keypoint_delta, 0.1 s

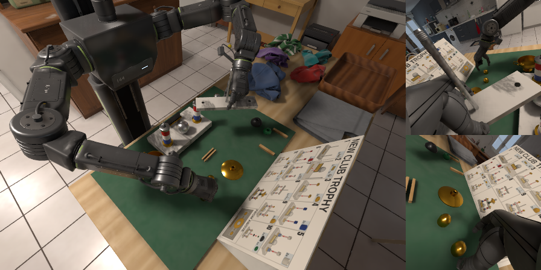R 23 596 222, 0 100 0, 100 0 6, 34, tips 13 7 105, 13 71 106, 5 37 62, -8 33 55, -18 33 50. L 102 459 506, -28 96 -3, -10 0 99, 33, tips 13 -8 105, 14 -70 105, 5 -38 52, -8 -35 47, -18 -35 42. Base. Camera 657, 2 79 61, 100 -3 0

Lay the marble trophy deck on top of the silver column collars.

R500500500495500500504500500t500499500i500500500m500501500r500500500l500500500 L447480500496500465510499499t503469493i503532492m500500500r500500500l500500500 B500500500
